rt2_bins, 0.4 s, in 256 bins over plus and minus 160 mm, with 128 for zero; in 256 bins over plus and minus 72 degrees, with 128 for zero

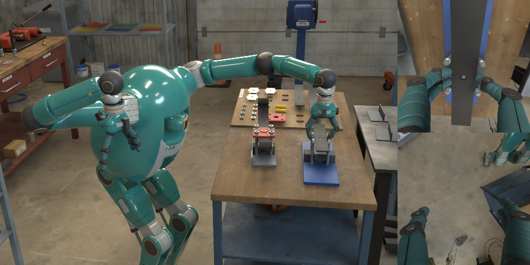R 270 -459 232, 0 0 -100, 0 100 0, 126, tips 0 -75 146, 12 74 147, -12 74 147. L 673 202 112, -2 1 -100, 92 39 -1, 39, tips 0 28 145, 12 -28 146, -12 -28 146. Base. Camera 1193 -1400 886, -51 76 -41, 84 54 -4

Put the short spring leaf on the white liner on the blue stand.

0 128 128 128 128 128 128 0 128 128 128 128 128 128 128 128 128 128 128 121 128 128 128 207 128 128 128 128 128 128 128 128 128 128 128 128
